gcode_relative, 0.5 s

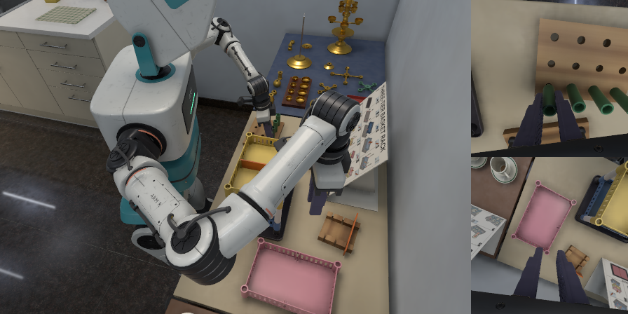R 450 -290 382, 0 0 -100, 0 100 0, 24. L 389 272 60, 21 -1 -98, 8 100 0, 19. Base. Camera 316 -692 969, -6 68 -73, 100 3 -5

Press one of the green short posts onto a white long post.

T2 G91 G1 X40.6 Y-56.7 Z50.3 A-0.1 B0.3 C-3.9 S0.0
